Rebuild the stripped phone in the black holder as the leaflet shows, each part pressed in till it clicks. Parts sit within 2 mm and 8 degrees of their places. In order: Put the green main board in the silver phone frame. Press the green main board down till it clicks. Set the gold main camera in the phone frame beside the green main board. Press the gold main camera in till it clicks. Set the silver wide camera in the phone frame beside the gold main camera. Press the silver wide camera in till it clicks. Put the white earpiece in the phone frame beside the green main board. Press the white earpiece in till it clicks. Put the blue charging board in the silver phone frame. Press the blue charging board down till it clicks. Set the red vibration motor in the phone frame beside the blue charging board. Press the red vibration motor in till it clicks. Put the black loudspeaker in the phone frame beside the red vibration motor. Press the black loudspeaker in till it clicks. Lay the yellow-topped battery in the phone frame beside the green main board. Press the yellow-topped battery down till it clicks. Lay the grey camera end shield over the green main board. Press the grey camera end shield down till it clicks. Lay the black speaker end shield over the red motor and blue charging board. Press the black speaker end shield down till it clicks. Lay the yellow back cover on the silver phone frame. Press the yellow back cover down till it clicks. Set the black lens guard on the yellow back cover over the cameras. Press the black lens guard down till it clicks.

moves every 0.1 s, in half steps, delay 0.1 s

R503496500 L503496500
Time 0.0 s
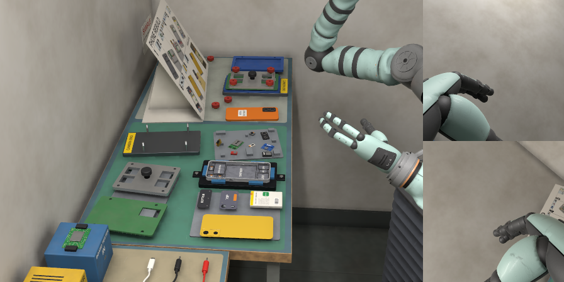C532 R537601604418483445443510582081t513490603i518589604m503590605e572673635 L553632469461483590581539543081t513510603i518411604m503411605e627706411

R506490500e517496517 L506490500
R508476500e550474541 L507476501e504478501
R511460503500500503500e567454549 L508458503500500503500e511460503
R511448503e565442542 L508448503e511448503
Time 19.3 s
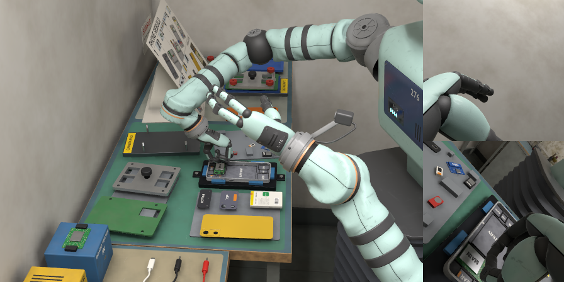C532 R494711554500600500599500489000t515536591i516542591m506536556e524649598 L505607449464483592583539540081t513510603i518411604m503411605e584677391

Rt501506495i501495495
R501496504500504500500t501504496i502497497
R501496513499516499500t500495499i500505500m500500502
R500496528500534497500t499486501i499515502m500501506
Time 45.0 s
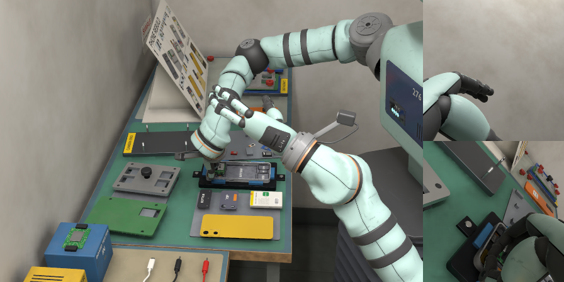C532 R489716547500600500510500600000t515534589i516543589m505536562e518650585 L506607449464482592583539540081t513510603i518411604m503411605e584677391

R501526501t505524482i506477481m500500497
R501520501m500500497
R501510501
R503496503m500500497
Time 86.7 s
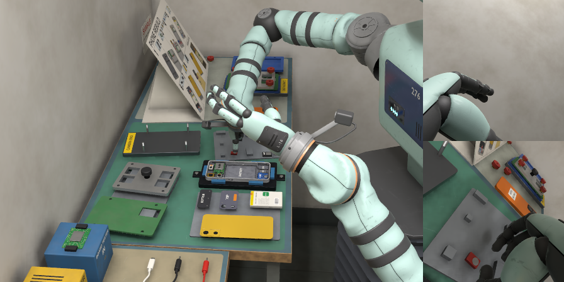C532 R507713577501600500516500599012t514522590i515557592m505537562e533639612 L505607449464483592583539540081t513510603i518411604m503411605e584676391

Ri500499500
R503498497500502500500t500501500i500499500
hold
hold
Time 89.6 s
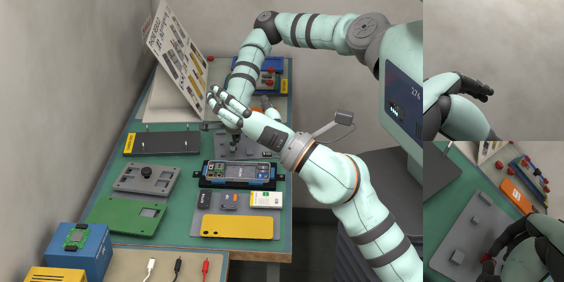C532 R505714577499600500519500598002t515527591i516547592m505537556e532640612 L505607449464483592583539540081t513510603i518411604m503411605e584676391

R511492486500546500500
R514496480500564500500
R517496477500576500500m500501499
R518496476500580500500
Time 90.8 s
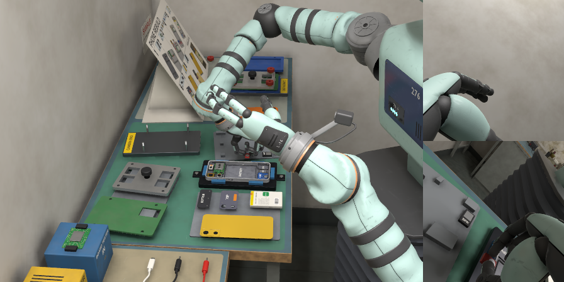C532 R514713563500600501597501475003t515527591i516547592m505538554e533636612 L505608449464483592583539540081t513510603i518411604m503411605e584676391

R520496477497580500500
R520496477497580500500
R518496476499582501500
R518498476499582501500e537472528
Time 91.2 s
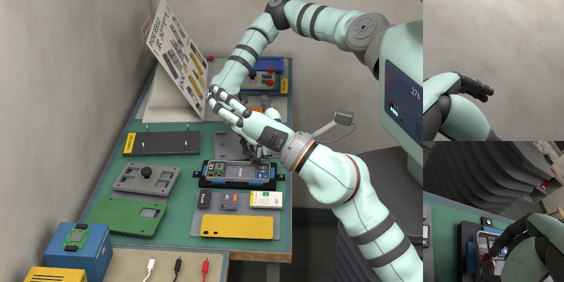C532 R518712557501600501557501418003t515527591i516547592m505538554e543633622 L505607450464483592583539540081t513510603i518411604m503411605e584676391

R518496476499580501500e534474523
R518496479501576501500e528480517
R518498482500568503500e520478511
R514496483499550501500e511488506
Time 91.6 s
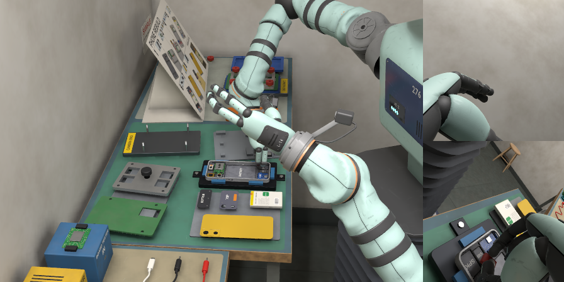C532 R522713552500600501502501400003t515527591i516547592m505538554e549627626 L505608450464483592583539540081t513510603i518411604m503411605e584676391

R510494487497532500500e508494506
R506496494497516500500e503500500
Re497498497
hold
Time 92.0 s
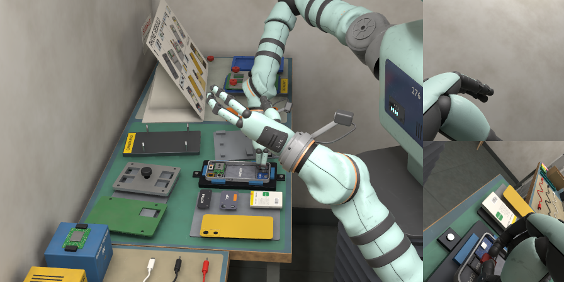C532 R522712550501600500488500401003t515527591i516547592m505538554e550626626 L505607449464483592583539540081t513510603i518411604m503411605e584676391

hold
R503506500501502499500
R503516500500504497500
R501516499
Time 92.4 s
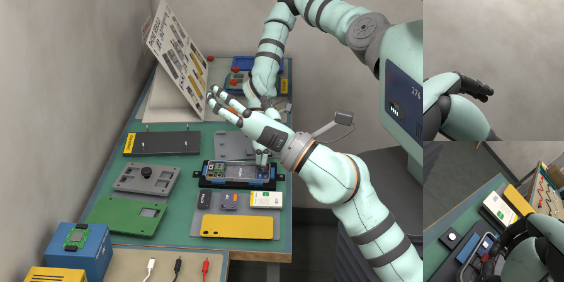C532 R523713551502600500486500401003t515527591i516547592m505538554e550626626 L505607449464483592583539540081t513510603i518411604m503411605e584676391

R501512499
hold
hold
hold
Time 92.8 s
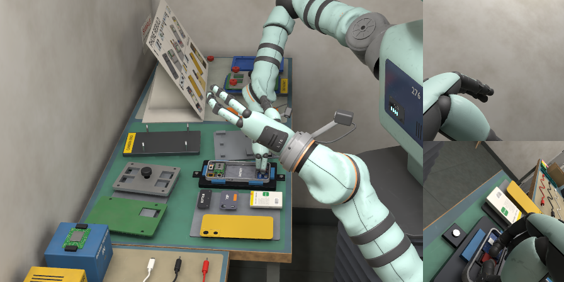C532 R523716550502600500486500401003t515527591i516547592m505538554e549628626 L505608450464483592583539540081t513510603i518411604m503411605e584676391

Rt501503499i500498500
Rt500499500i500499500
Ri500501500
Rt500498500i500502499
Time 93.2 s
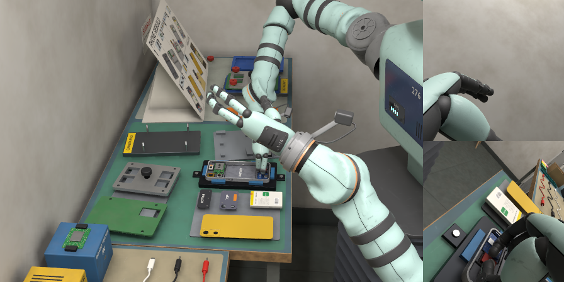C532 R523716550502600500486500401003t515527591i516547592m505538554e549628626 L505608450464483592583539540081t513510603i518411604m503411605e584676391

Rt500497500i500504500
Rt500499500i499504500m500499504
Rt500501500m500499506
Rm500499506
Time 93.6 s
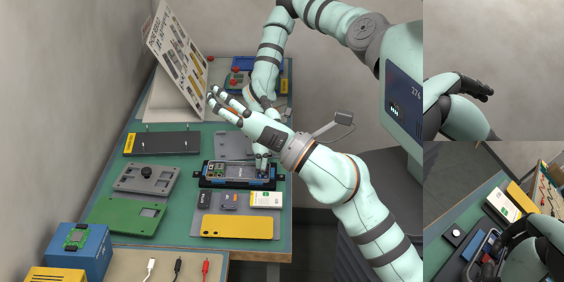C532 R523716550502600500486500401007t515525591i515551592m505537556e549628626 L505608450464483592583539540081t513510603i518411604m503411605e584676391

R503492500m500500502
R501484499m500500502
R499478499m500500502
R497476500
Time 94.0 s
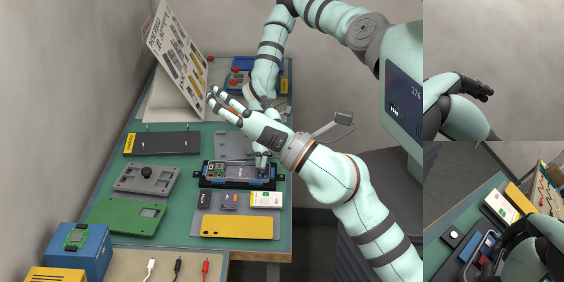C532 R522714550502600500486500401006t515526591i515552592m505536561e549627626 L505608450464483592583539540081t513510603i518411604m503411605e584676391

R497480500
hold
R500496500
hold
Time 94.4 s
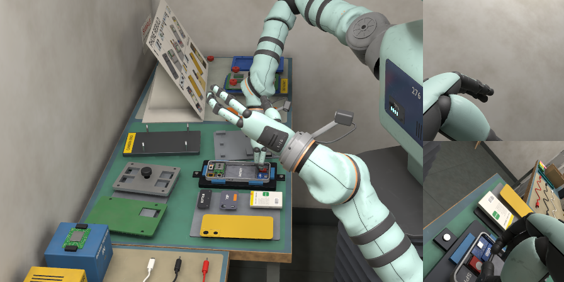C532 R522711550502600500486500401005t515526591i515552592m505536562e550625626 L505608449464483592583539540081t513510603i518411604m503411605e584676391

hold
R503502500t500505500i501495500
R503506500501500501500
R503506500500500503500i501494500
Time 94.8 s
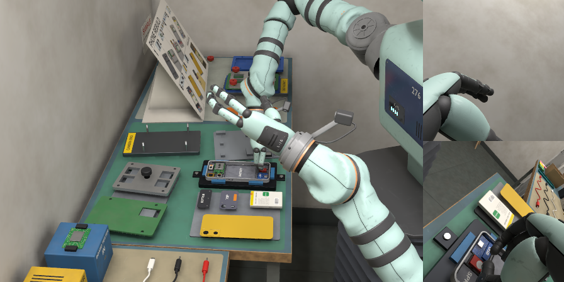C532 R521712551502600500486500401002t515528591i515550592m505536562e550626626 L505607450464483592583539540081t513510603i518411604m503411605e584676391

R503508500500500503500t500503500i500494500
R504508501i500495499
R504508501t500503500
R503510500t500504500
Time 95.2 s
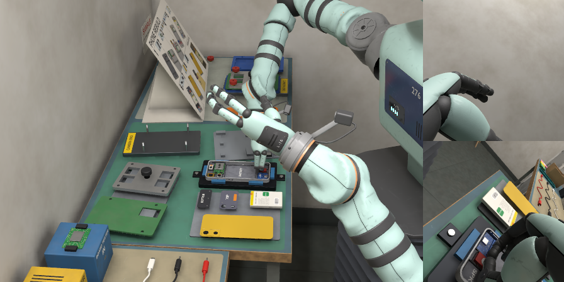C532 R522714551501600500486500401000t515532591i516544592m505536562e550627626 L505608450464483592583539540081t513510603i518411604m503411605e584676391

R501514499t500504500
R501516499t500502498i500497498
R503518500501500501500t501506496i502493496m500500498
R501522501t503516489i504484489
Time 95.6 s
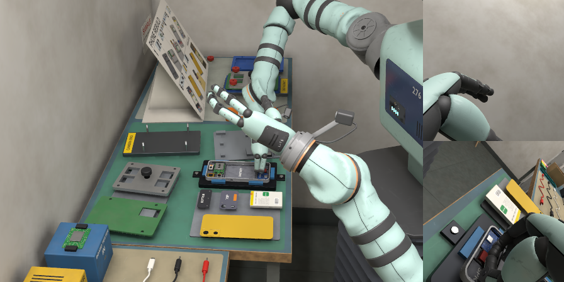C532 R522716551500600500486500401000t515534589i516543590m505536562e549629626 L505607449464482592583539540081t513510603i518411604m503411605e584676391

R503524503500500500500t505524482i506478482m500500497
R503524503t505525482i506478482m500500497
R503522503
R503514506m500500497
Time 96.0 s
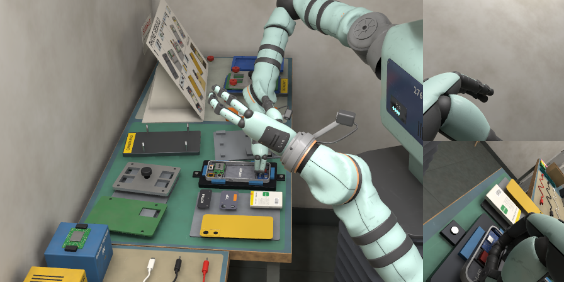C532 R522717550500600500486500401000t515534588i516542589m505536558e548629625 L505608449464482592583539540081t513510603i518411604m503411605e584676391

R503502506
R500488506t505524481i506478481m500500497
R499476504i506477479
R497470503t505525478i506477477m500500498
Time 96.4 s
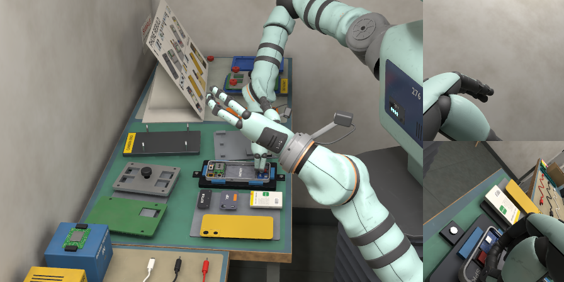C532 R521715551500600500486500401000t514535590i516542591m505536555e549628626 L504608449464483592583539540081t513510603i518411604m503411605e584676391

R497472500t505524480i506479480m500501498
Rt504521484i504482484m500501499
Rt504520485i504482485m500501500
hold
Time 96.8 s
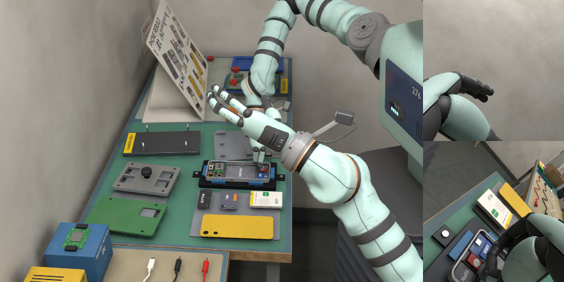C532 R521711551500600500486500401000t514535590i516542591m505537553e550625626 L505607449464483592583539540081t513510603i518411604m503411605e584676391

Rt504519485i504483485m500500501
Rt503517487i503485487m500501499
Rt503515489i504487489m500500498
R504496507500498500500t502512491i503490491m500500499
R507496521500496500500t501501497i501501497m500498503
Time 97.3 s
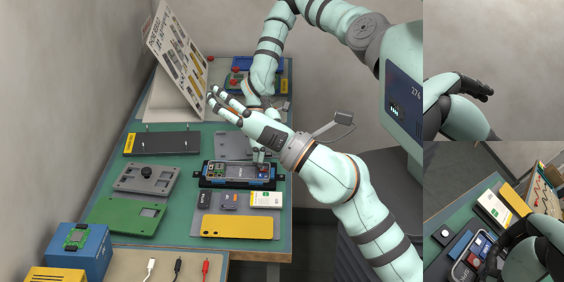C532 R521711551500600500486500401000t514535590i516542591m505538553e550625626 L505607450464483592583539540081t513510603i518411604m503411605e584676391

R510498544500492500500t500488499i499514500m500499508
R517498571500488500500t499482501i498519502m500500509
R518498581500488500500t499485502i498515502m500500505
R516500572500488500500t500493501i499507501m500500503
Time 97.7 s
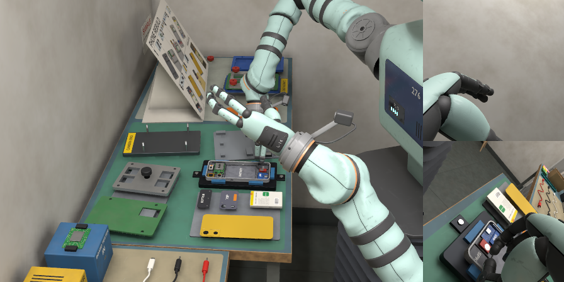C532 R523711560500600500492500400006t514526589i516554591m505536559e557622629 L505608449464483592583539540081t513510603i518411604m503411605e584676391

R513504552500490500500i499501500
R509510534
R504510521i500499500
Rt500501500
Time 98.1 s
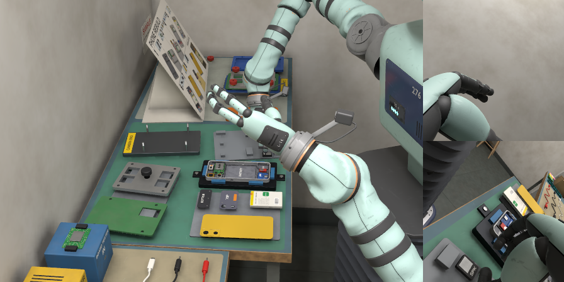C532 R525713573500600500498500400017t514519590i514560592m505536562e562618631 L505607450464483592583539540081t513510603i518411604m503411605e584676391

hold
Ri500499500
Rt500501500
R506502500
R510508499
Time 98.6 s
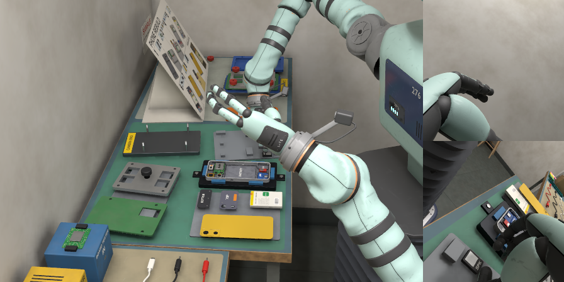C532 R525713574500600500498500400015t514520590i514559592m505536562e562619631 L505607450464483592583539540081t513510603i518411604m503411605e584676391

R513514499
R511516500
R508516500
R506514500
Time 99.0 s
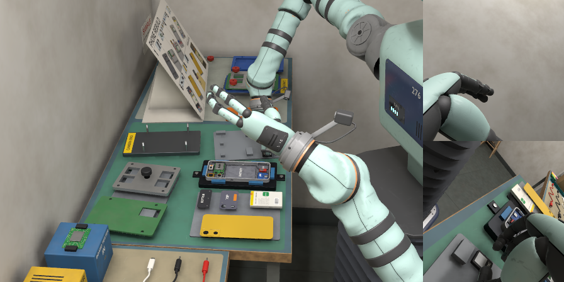C532 R527717574500600500498500400015t514520590i514559592m505536562e562620631 L505607450464483592583539540081t513510603i518411604m503411605e584676391

R503508500
R501502499
hold
hold
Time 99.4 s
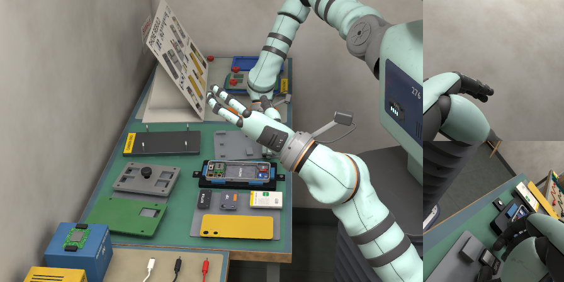C532 R528719574500600500498500400015t514520590i514559592m505536562e561622631 L505607450464483592583539540081t513510603i518411604m503411605e584676391

R501496499500498500500t500502500i500497500
Rt500504500i500495500
Rt500504500i500495500
Rt500503500i501495500
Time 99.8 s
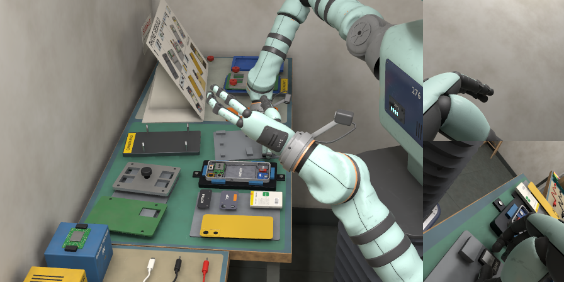C532 R527719574500600500499500400010t514523591i514554592m505536562e561622631 L505607450464483592583539540081t513510603i518411604m503411605e584676391

Rt500502500i501495500
Rt500502500i501495500
Rt500499500i500498500
Rt500501499i500498498m500500499
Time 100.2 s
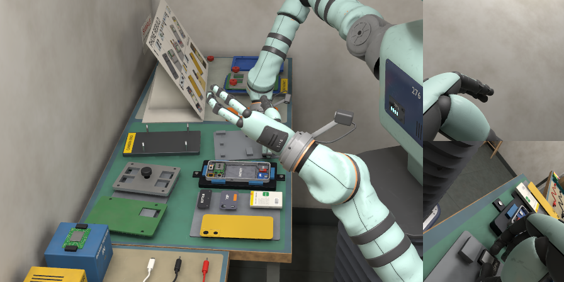C532 R528719574500600500499500400007t514525591i515551593m505536562e561622631 L505607450464483592583539540081t513510603i518411604m503411605e584676391

R503496500t500503498i500496497m500500497
R503486500i500497498
R503474500t501504498i501495498m500500497
R501470499500498500500m500500497
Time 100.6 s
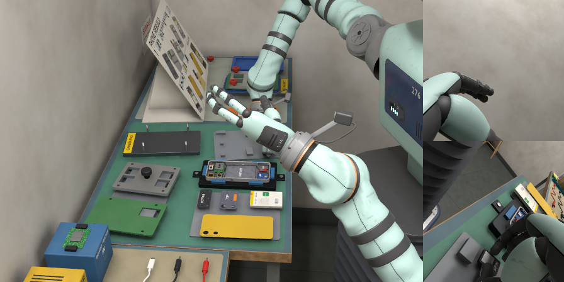C532 R528717574500600500499500400007t514525591i515551592m505536560e561621631 L505608450464483592583539540081t513510603i518411604m503411605e584676391

R501472499500492500500
R500482494501474501500m500500497
R499492490503456500500
R497496486501438499500
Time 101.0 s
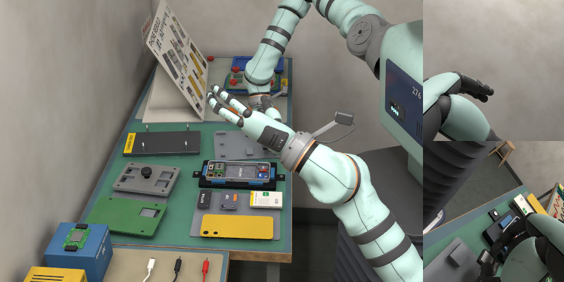C532 R527713573500600501513501401006t515525591i515551592m505536556e562619631 L505607450464483592583539540081t513510603i518411604m503411605e584676391

R499496484501426499500e450536482
R497496483504422499500m500501499e446534477
R499496482504420499500e442538470
R500496483503420497500e442538465
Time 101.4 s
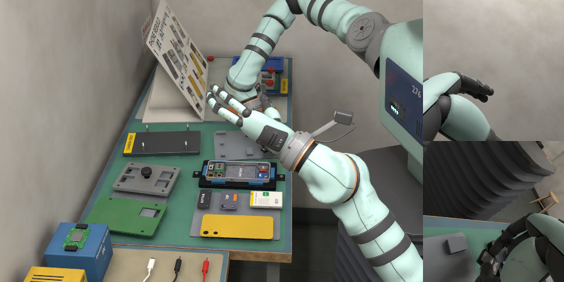C532 R527713570500600502564502423007t515525591i515551592m505537555e553626628 L505608450464483592583539540081t513510603i518411604m503411605e585676391

R497494483503420497500e441528460
R500496483503420497500
R500496483504420496500
R497494483504420496500
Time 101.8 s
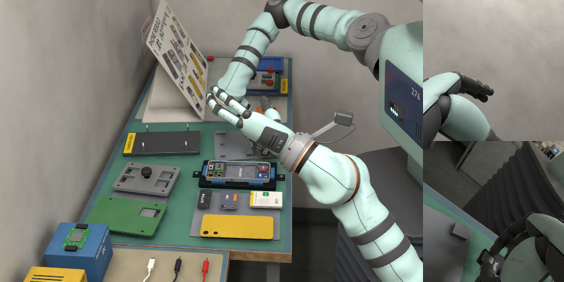C532 R526713566500600504597501474007t515525591i515551592m505537554e540633620 L505608450464483592583539540081t513510603i518411604m503411605e584677391

R497496483504420496500
R500496483503420494500
R500496483503420494500
R499496484503422494500
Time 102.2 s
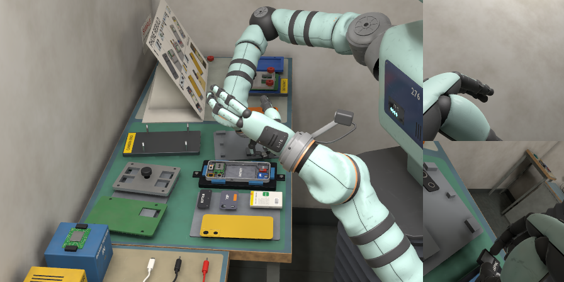C532 R525712562501600507591496542007t515525591i515551592m505537554e528637607 L505608449464483592583539540081t513510603i518411604m503411605e584676391

R499494484503422494500
R500496483503420494500
R499496482501422493500
R499496484501426493500
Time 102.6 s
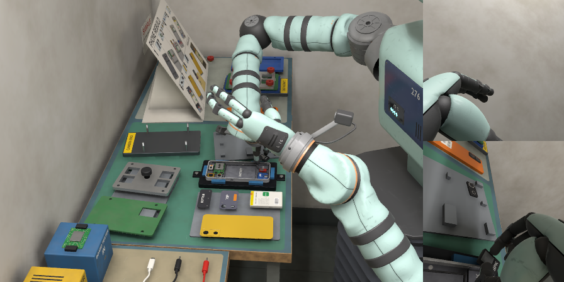C532 R524712559501600509556492582007t515525591i515551592m505537554e523639599 L505608449464483592583539540081t513510603i518411604m503411605e584676391

R499496487501434496500
R500496492501452496500
R500496494500470497500
R501498499500486500500
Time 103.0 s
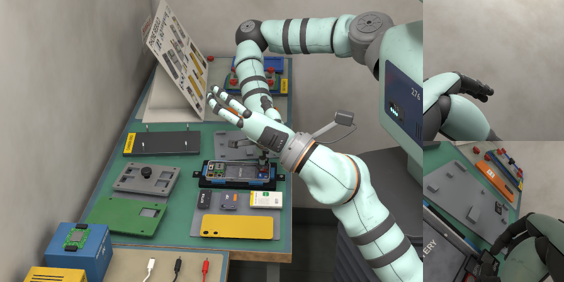C532 R523711556501599510516490598007t515525591i515551592m505537554e520640593 L505608449464482592583539540081t513510603i518411604m503411605e584676391

R503498500
R503498500500500500500
hold
R501498501
R501506501500500506500
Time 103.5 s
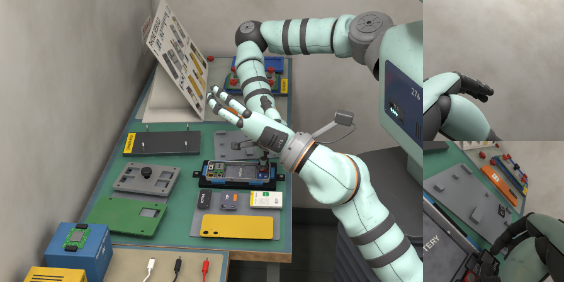C532 R523712556501599510512490599007t515525591i515551592m505537554e519640592 L505608449464483592583539540081t513510603i518411604m503411605e584676391

R503516500501498510500
R503516500
R501512501500500503500t499504498
R501506501
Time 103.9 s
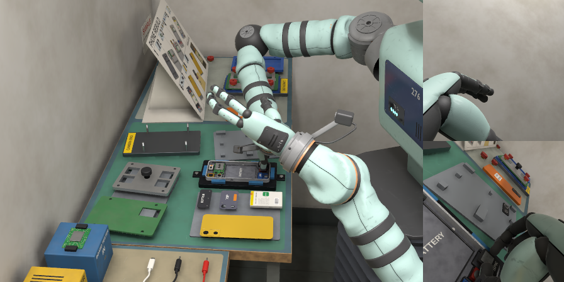C532 R523715556497599511511489599007t515525591i515551592m505537554e519642592 L505608449464483592583539540081t513510603i518411604m503411605e584676391

hold
hold
Rt500502499i500498499
Rt501500500i500499500
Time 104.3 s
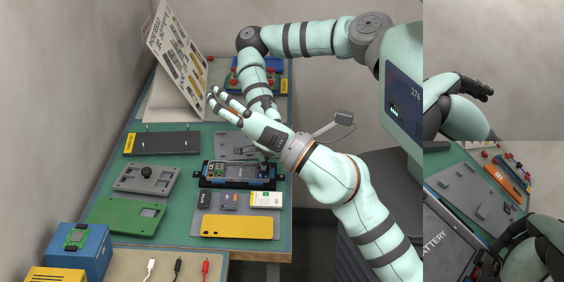C532 R523716556496599511512490599007t514525591i515551592m505537554e520643592 L505608449464483592583539540081t513510603i518411604m503411605e584676391

Rt500499500i500501500
Rt500498500i500502500
Rt500497500i500503500
Rt500499500
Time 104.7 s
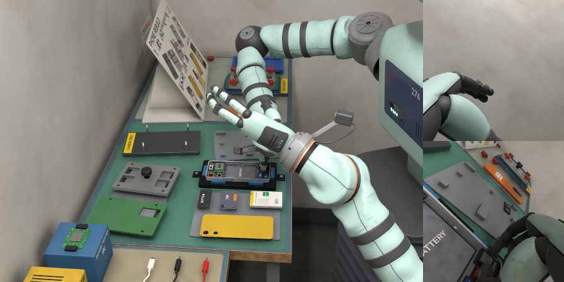C532 R523716556496599511512490599009t515523591i515552592m505537554e520643592 L505608449464483592583539540081t513510603i518411604m503411605e584676391

Ri500502500
hold
R503494500i500502500
R503484500i500501500
R504478501i500501500m500499503
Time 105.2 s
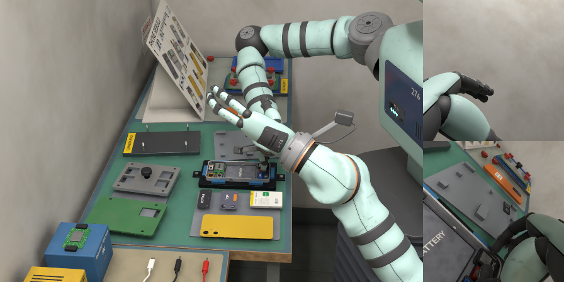C532 R523715556496599511512490599011t515523591i515555592m505537554e519643592 L505608449464483592583539540081t513510603i518411604m503411605e584676391

R510476501m500500505
R510480501t500501500i499501500m500500506
hold
Rm500500503
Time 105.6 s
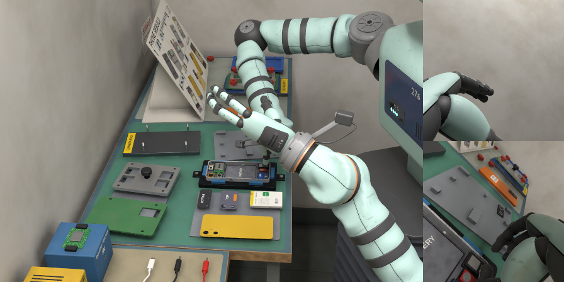C532 R525711556496599511511490599011t515523591i515556592m505537560e519639592 L505608449464482592583539540081t513510603i518411604m503411605e584676391

hold
hold
R501498499499512501500t500505500i501495500m500500501
R501498499499526501500
R499500499496546501500i501495500
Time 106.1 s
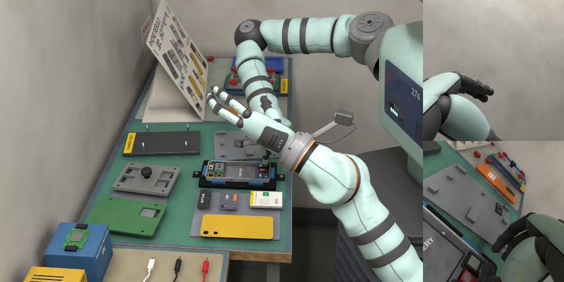C532 R525711556497599511521490597005t515527591i515553592m505537562e519639592 L505608449464483592583539540081t513510603i518411604m503411605e584676391

R497502500493566504500i500495500
R497502500490578504500i500495500
R497502500490582501500t500501500i501495500e521508535
R497502500490576501500t500503500i501495500
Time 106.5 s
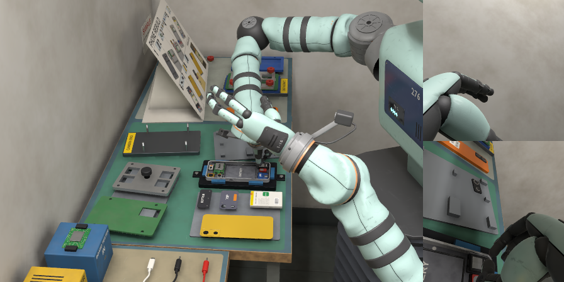C532 R524712555499600506564496577001t515529591i515548592m505537562e521638596 L505608449464483592583539540081t513510603i518411604m503411605e584676391

R499502501490568501500t500504500i501495500
R500504500493548501500t500504499i500497499
R500506500494526500500t500504499
R500512500497510500500t500504500
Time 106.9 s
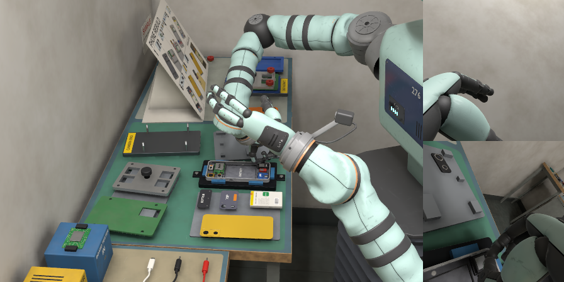C532 R523713555500600501591500542000t515532591i516543592m505537562e526640603 L505607450464483592583539540081t513510603i518411604m503411605e584676391

R501516501500502500500t500504500
R503518500t500500499i500498499
R503518500t501501498i501496498m500500498
R503524500t502511493i503488493m500500497
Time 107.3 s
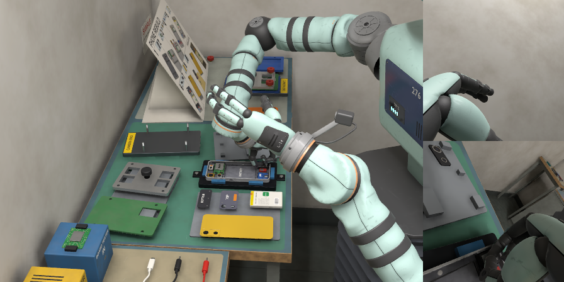C532 R523716555500600500592500539000t515534589i516543590m505537562e526642604 L505607449464482592583539540081t513510603i518411604m503411605e584676391

R501526501t504521486i505481486
R500526503t505526481i506478481m500500497
R500524503
R497500503m500500497
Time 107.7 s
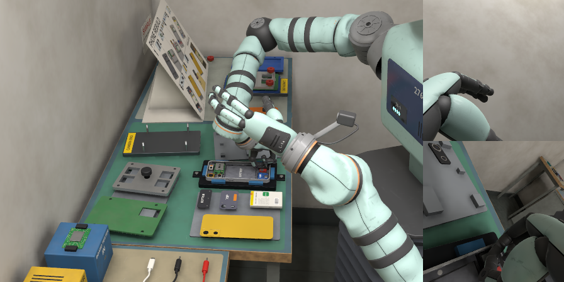C532 R523717555500600501592500539000t515534588i517541589m506537559e526642603 L505608449464482592583539540081t513510603i518411604m503411605e585676391

hold
Rt505525479i506478478m500500497
Rt505525478
Rm500500498
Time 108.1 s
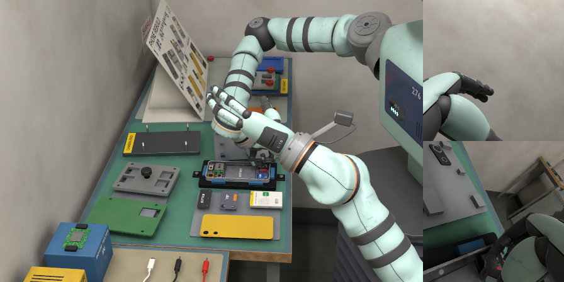C532 R523716555500600500592500539000t515535590i516542591m506537556e526642603 L505608449464482592583539540081t513510603i518411604m503411605e584676391

R503500503m500500498
R504494504
R506482503m500501498
R506470497t505523481i506479480m500501499
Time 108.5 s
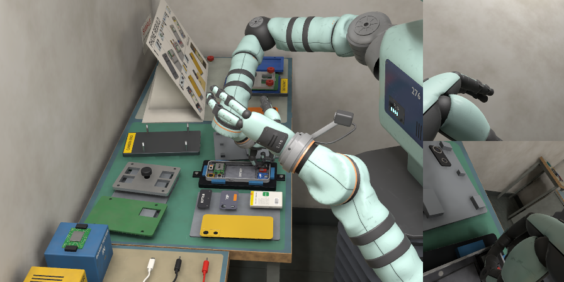C532 R523716555500600500592500540000t515535590i516542591m506537553e526642604 L504608449464483592583539540081t513510603i518411604m503411605e584676391

R506468494i506479481
R506472494t504522482i505480482m500500501
R503480497t504521483i505481483
Rt504521484
